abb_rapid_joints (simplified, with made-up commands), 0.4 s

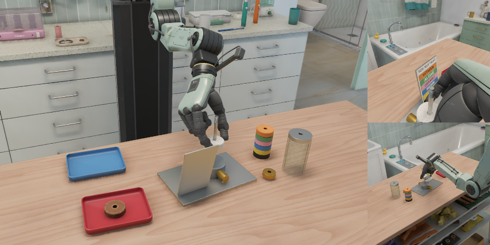R joints -5 18 85 -23 -61 77, 759 16 960, 44 29 -85, 54 -84 -1, 25, tips 20 25 149, 20 85 150, 8 54 77, -14 52 68. Torso joints 769. Camera 1489 -292 1438, -84 26 -48, 28 96 3
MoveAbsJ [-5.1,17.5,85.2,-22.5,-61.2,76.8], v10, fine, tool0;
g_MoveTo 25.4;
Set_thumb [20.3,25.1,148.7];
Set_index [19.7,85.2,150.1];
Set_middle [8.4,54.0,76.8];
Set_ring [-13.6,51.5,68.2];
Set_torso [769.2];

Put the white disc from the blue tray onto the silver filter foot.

MoveAbsJ [-5.1,17.1,78.2,-24.5,-54.3,80.5], v150, fine, tool0;
g_MoveTo 10.4;
Set_thumb [20.3,35.1,146.7];
Set_index [20.7,75.2,148.2];
Set_middle [8.4,54.3,76.6];
Set_ring [-13.6,51.8,68.2];
